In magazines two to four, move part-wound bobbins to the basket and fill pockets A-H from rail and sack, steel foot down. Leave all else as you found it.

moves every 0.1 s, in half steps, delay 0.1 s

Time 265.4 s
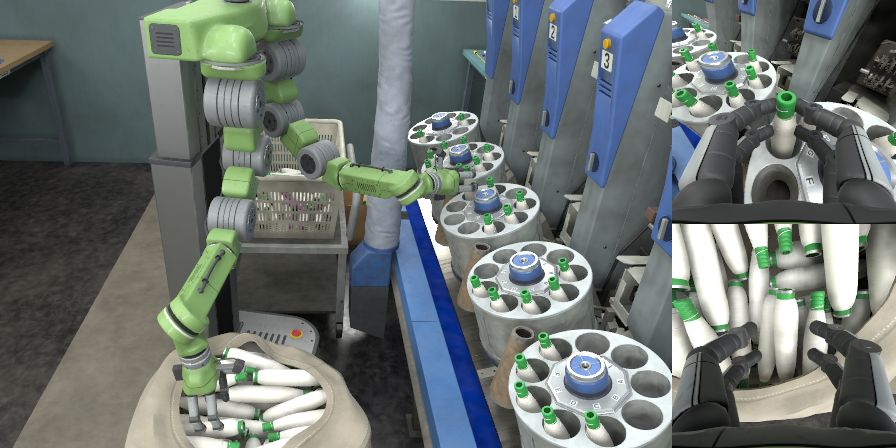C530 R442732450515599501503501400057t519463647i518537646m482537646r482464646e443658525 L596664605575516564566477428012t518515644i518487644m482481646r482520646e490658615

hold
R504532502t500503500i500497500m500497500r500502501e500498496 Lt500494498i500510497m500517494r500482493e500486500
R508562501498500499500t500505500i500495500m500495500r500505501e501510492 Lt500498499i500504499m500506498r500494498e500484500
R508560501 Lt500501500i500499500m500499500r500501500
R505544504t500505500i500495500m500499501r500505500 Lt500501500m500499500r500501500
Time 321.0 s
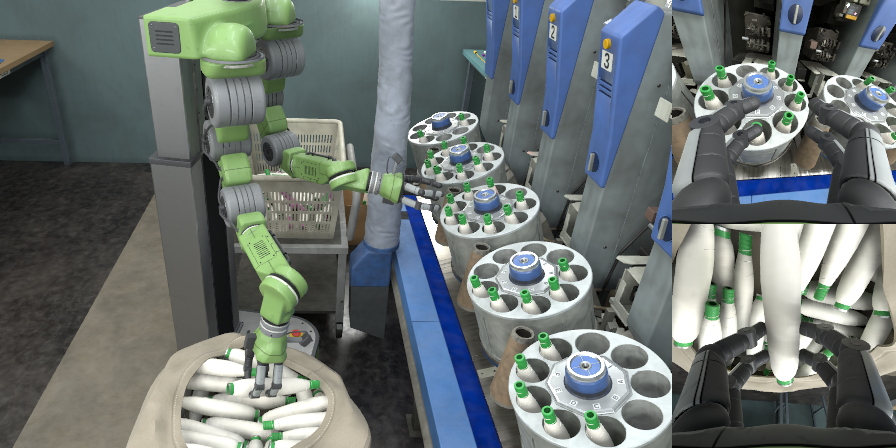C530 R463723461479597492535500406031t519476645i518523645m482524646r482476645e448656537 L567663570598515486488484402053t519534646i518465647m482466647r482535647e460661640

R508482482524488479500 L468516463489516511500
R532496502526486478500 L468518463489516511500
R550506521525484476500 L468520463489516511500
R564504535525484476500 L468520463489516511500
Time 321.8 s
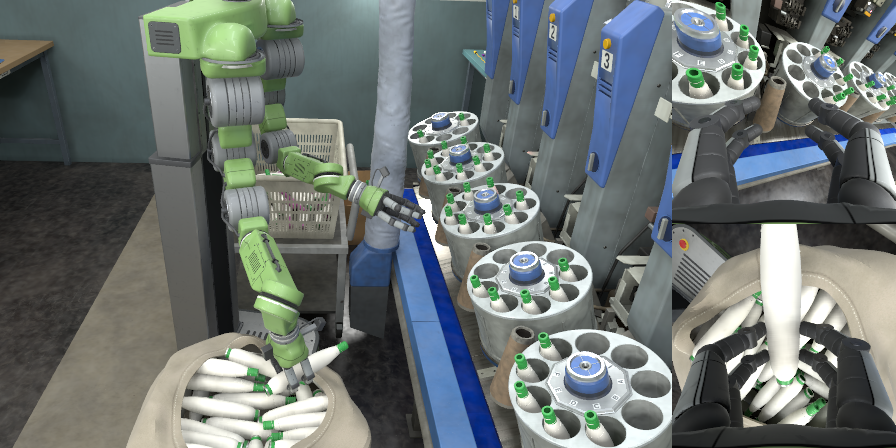C530 R486721471511596527559515421031t519476645i518523645m482524646r482476645e452651525 L553672552588527461471466411053t519534646i518465647m482466647r482535647e458661643

R579486556524484473500 L464522466491516511500
R578486558526482474500 L462522465491516511500
R578486558526482474500 L462520465489516511500
R577486560526484474500 L463520463489516511500
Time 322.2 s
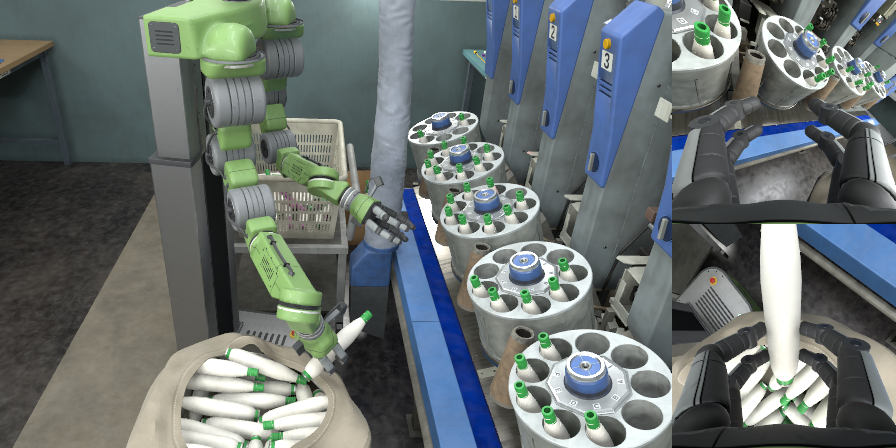C530 R504718483523586546572517433031t519476645i518523645m482524646r482476645e456649522 L544677543580530449464457417053t519534646i518465647m482466647r482535647e458661644

R576484562523484475500 L465520464491514511500
R575482564523484475500e522502488 L464520466490514513500
R575480565526484474500e526504485 L460520466490516513500
R572476567526484474500e528504485 L460520466491516511500e499500502
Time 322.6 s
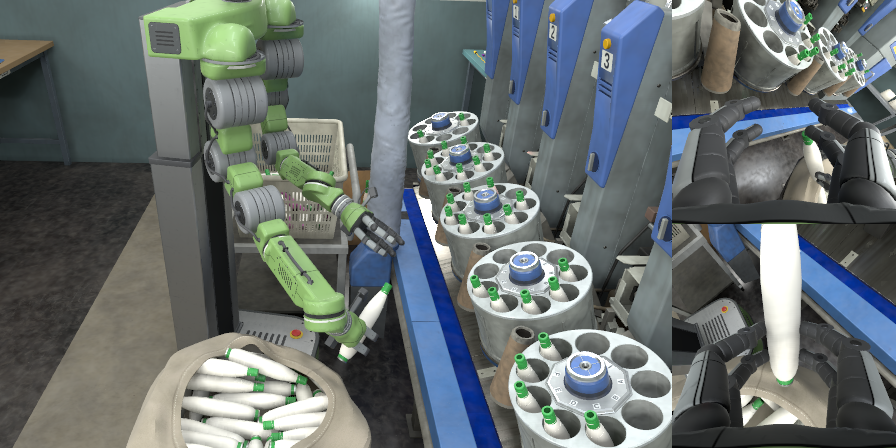C530 R521714497531571564583513445031t519476645i518523645m482524646r482476645e461648519 L536682535571534438460447425053t519534646i518465647m482466647r482535647e459662643

R567476562523486475500 L464518468489514511500
R542484539515492485500 L477510482
R513494516 L491502496499504502500
L497498501500502500500
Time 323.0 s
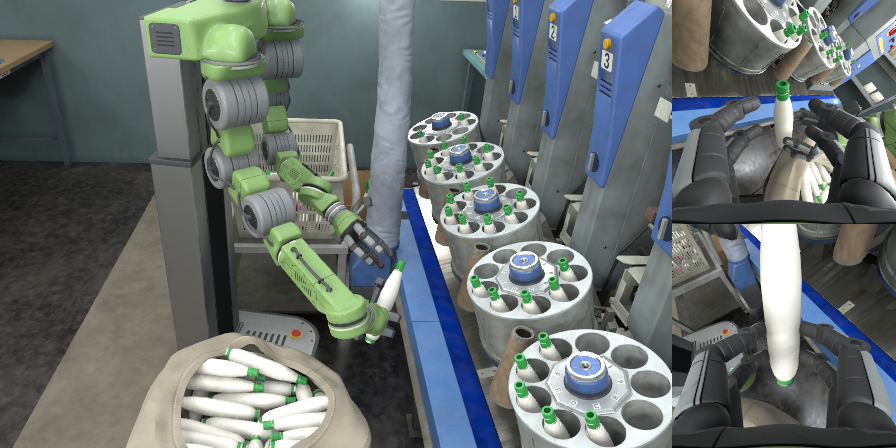C530 R531711505534559573587509452031t519476645i518523645m482524646r482476645e465648517 L531685530565534432458442430053t519534646i518465647m482466647r482535647e459662643

hold
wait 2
Ri500476491r500522492
L498498504
L498498506
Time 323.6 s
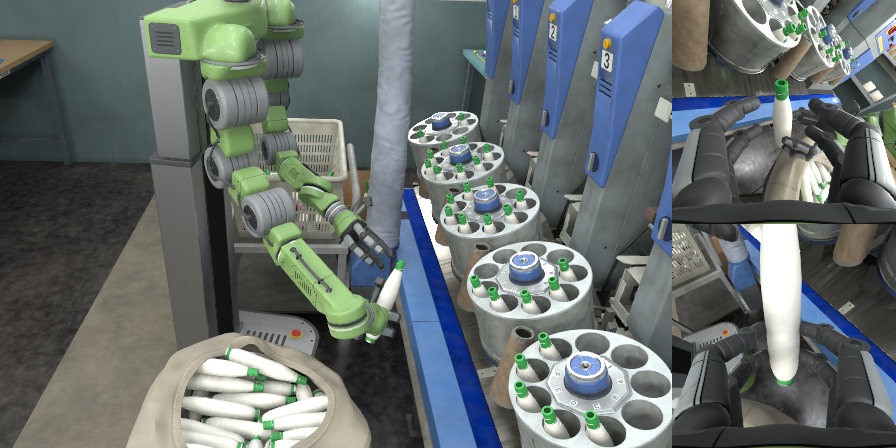C530 R531711505534559573587509452031t519475645i518523645m482524646r482476645e465649517 L531685530565534432458442430053t519534646i518465647m482466647r482535647e459662643

hold
hold
hold
L515510485499500502500t500495500i500506500m500506500r500494500e509492478
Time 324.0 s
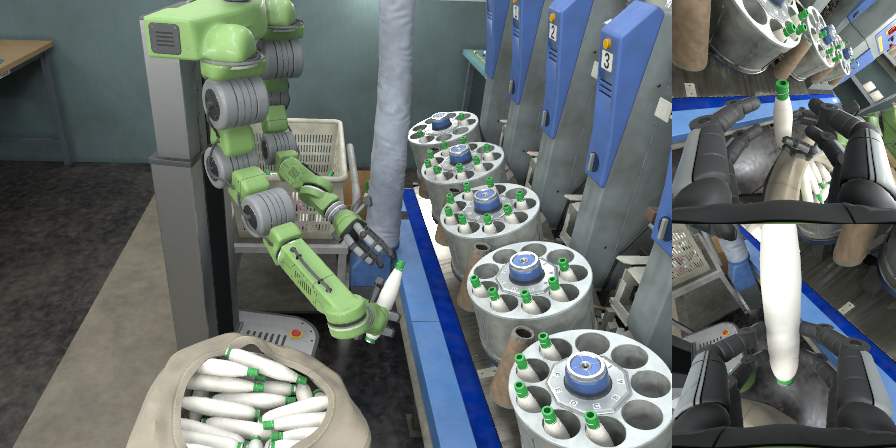C530 R531711505534559573587509452031t519475645i518523645m482524646r482476645e465649517 L531685530565534432458442430053t519534646i518465647m482466647r482535647e459662643

Re501494498 L533520466497498503500t500489500i500512500m500512500r500489500e520498456
L540520460t500488500i500512500m500513500r500488500
L538520466497498501500t500488500i500513500m500513500r500488500
L524510479t500489500i500512500m500511500r500488500
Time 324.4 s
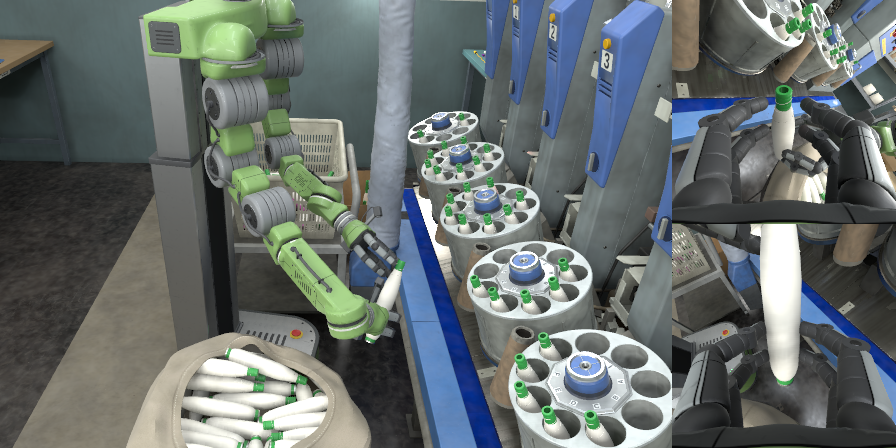C530 R531711505534559573587509452031t519475645i518523645m482524646r482476645e465648517 L539689522566534432460440431029t519522647i518477647m482478647r482523647e463663634

Lt500496499i500507498m500507498r500494498
Lt500493497i500512495m500514494r500487495
Lt500489494i500518491m500522490r500480491
Lt500488495i500518492m500523490r500477491
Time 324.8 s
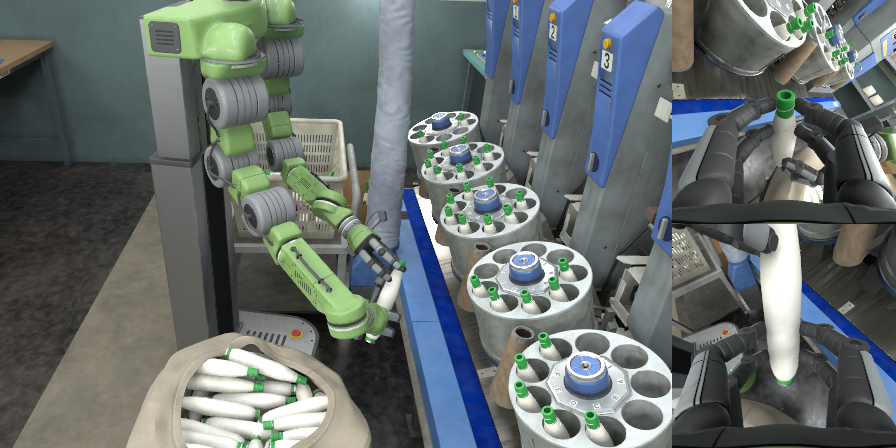C530 R531711505534559573587509452031t519476645i518523645m482524646r482476645e465648517 L540690522566534432460440431013t519515645i518487645m482482646r482520646e464663633

Li500516493
Rt500511497i500482494m500483495r500517495 Lr500478491
R499498502t500504499i500494499m500494499r500506499 L499498502500500500500
Rt500499500i500501500m500501500r500499500
Rt500499500i500501500r500499500
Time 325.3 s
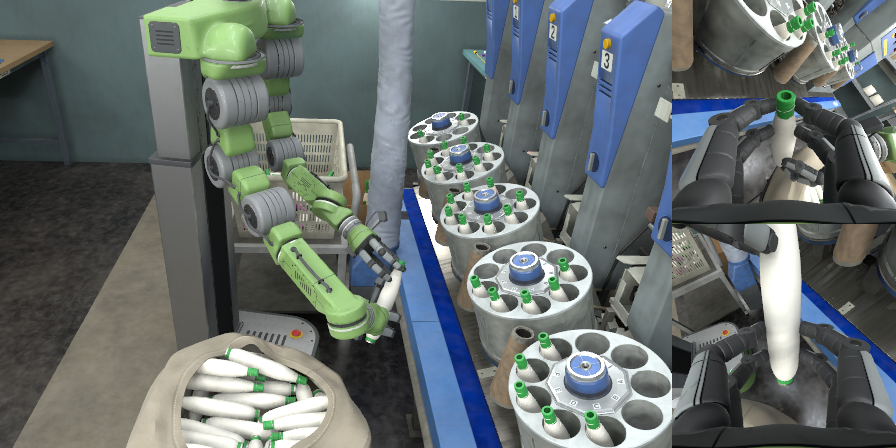C530 R531711505534559573587509452033t519475646i518524645m482524646r482475646e465648517 L540690522565534432460440431013t519515645i518487645m482482646r482520646e464662632

Rt500498500i500501500m500501500r500498500
Rt500498500i500502500m500502500r500498500
Rt500494500i500506500m500506500r500494500
Rt500491500i500512501m500510500r500491500
Ri500510501r500492500
Rt500495501m500506500r500494501
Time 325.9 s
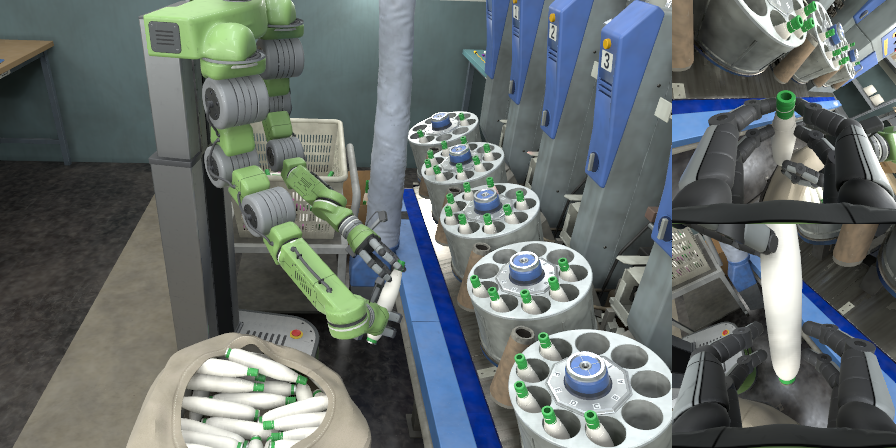C530 R531711505534559573587509452050t519466646i518533646m482533646r482468646e465648517 L540690522565534433460440431013t519515645i518487645m482482646r482520646e464663632

L497498501
hold
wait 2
R497494497
R484474470
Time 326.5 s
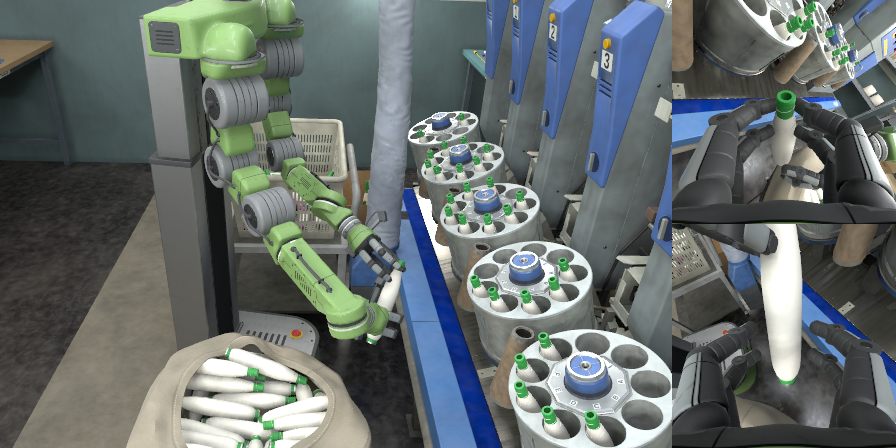C530 R531711505534559573587509452057t519463647i518537646m482536646r482463647e465648517 L540690521566534433460440431013t519515645i518487645m482482646r482520646e464663632

R472454443497502501500 L502492501
R464452429492508508500 L518462492500498496500
R463460428487514516500 L537428483500494489500
R463472433483518521500 L545412480501494487500
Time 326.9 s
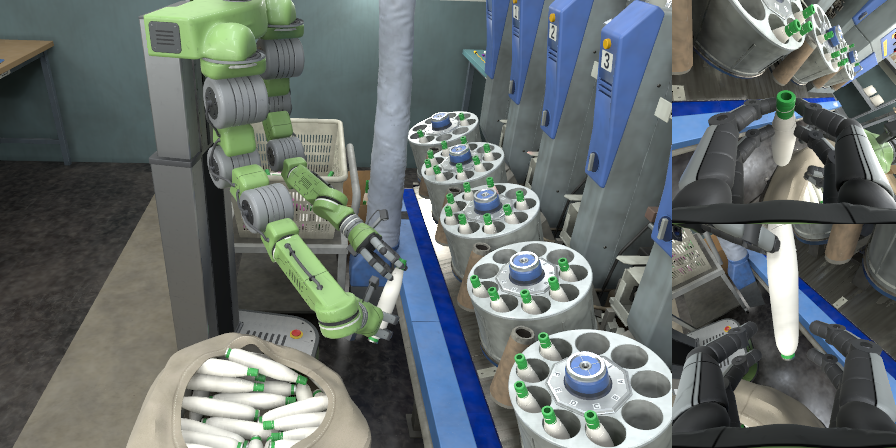C530 R526703494535562570585510449057t519463647i518537646m482536646r482463647e464643513 L542687521566533433460440431013t519515645i518487645m482482646r482520646e465662631

R462484439482518523500 L545410480501494487500
R462492445483518521500 L544412482502494486500
R463496448483520521500 L544410483502494486500
R463498452483520521500 L540408486503492488500
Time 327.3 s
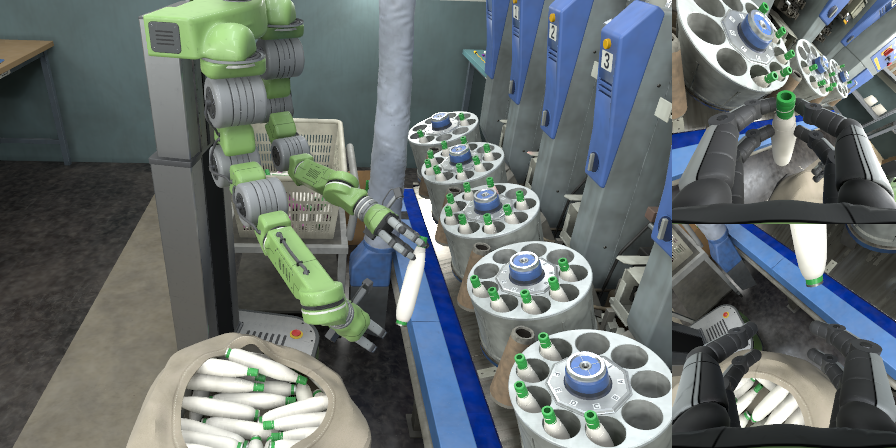C530 R517700478532577555574516434057t519463647i518537646m482536646r482463647e461639511 L554665515573526437456446428013t519515645i518487645m482482646r482520646e471656621

R463498454483520521500 L539404490503492488500
R463498459483520521500 L536404496505494487500
R461500462485522522500 L536404502510494487500
R463500463485522522500 L538406507512492486500
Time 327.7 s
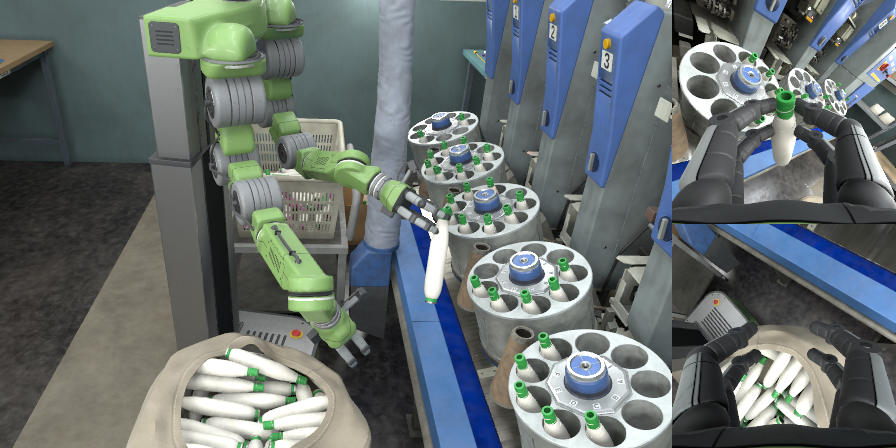C530 R508700468526588540559518422057t519463647i518537646m482536646r482463647e459638512 L563644513578521442455453423013t519515645i518487645m482482646r482520646e476649613

R463500463483522521500 L546410510516490483500
R464500466483522519500 L555422514519488480500
R464502466483522519500 L561434519522486479500
R465500468483522519500 L563446521524486479500
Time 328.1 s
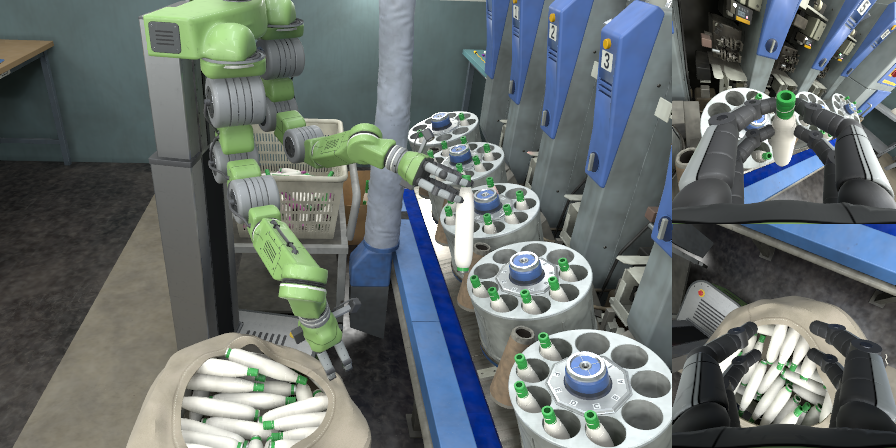C530 R500701459518595526542516411057t519463647i518537646m482536646r482463647e458639514 L575626515585517451457470415013t519515645i518487645m482482646r482520646e482641606

R466498473483524519500 L561452521525488480500
R465492481482524517500 L561462521527488481500
R464490492482522517500 L560470523527488481500
R465484505481522516500 L563482526528488484500
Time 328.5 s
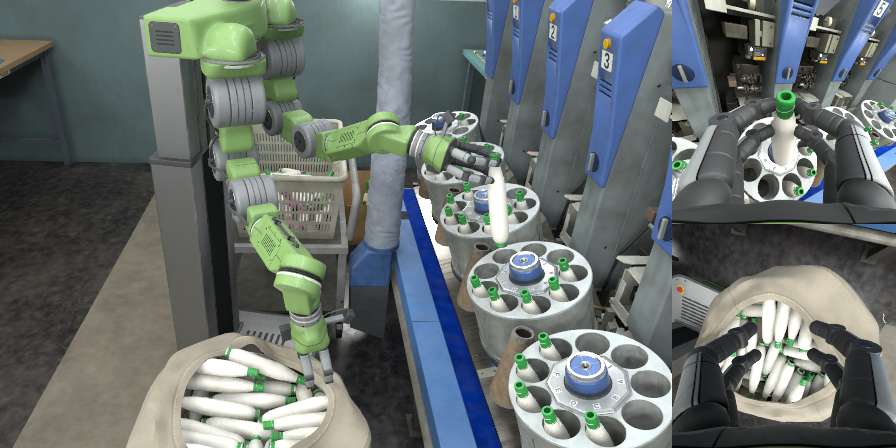C530 R492701453508599511523509403057t519463647i518537646m482536646r482463647e456640518 L589617519592513462463495407013t519515645i518487645m482482646r482520646e489635601

R468482515481522514500 L558496526527488487500
R479486513488514508500 L535500519516492492500
hold
hold
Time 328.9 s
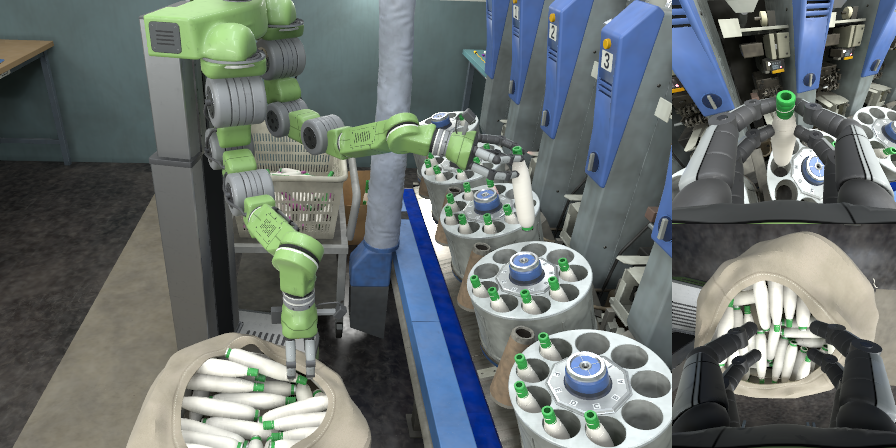C530 R487698454501600500510500401057t519463647i518537646m482536646r482463647e454640524 L600616524595510471469513406013t519515645i518487645m482482646r482520646e493633599

Lt500490496i500515494r500477490
L497498501
hold
hold
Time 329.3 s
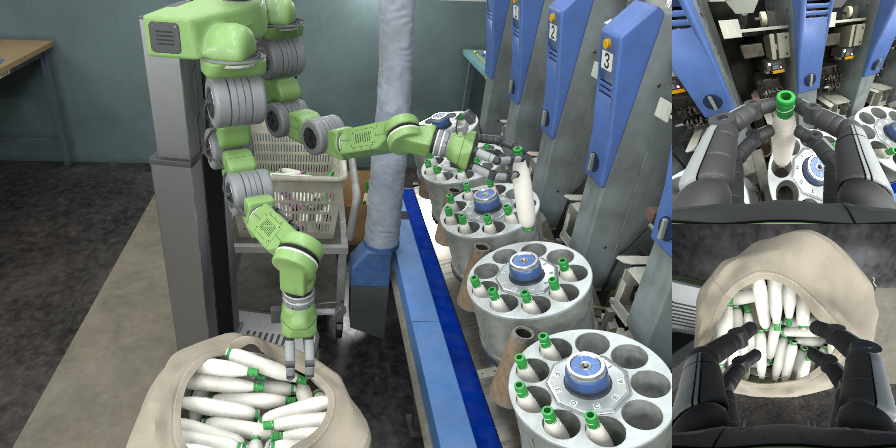C530 R487698454500600500511500401057t519463647i518537646m482536646r482463647e454640524 L600616523595510471469512406013t519515645i518487645m482482646r482519646e493633599

R498496504
hold
hold
hold
R457500519498500504500e486518524 L511532505e501498498
